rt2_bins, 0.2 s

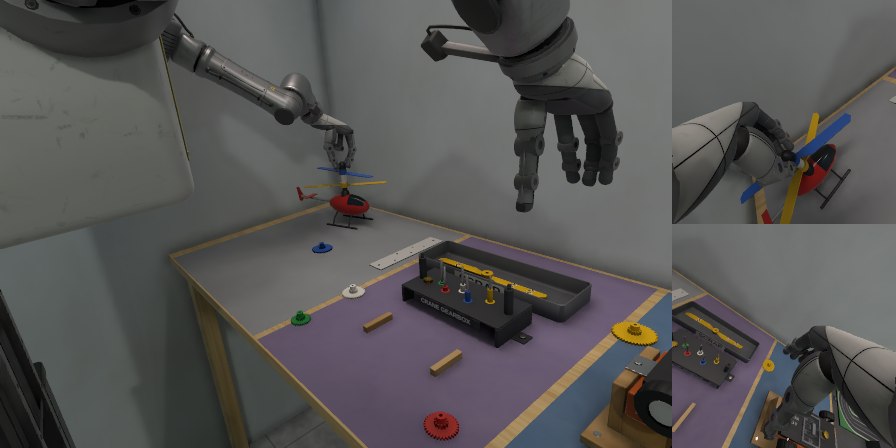R 483 -214 273, 0 0 -100, 100 0 0, 104, tips 9 -10 133, 25 112 135, 7 113 135, -11 113 131. L 676 508 176, -1 0 -100, -100 2 1, 15, tips 16 -33 134, 26 -64 135, 7 -65 135, -12 -47 60. Base. Camera 37 -474 424, 49 80 -34, 83 -55 -12

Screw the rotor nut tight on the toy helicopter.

0 128 128 128 128 128 128 0 128 128 128 128 128 128 128 128 128 128 128 128 128 128 128 128 128 160 202 127 131 128 128 125 128 128 124 128 128 128 128 128 128 128
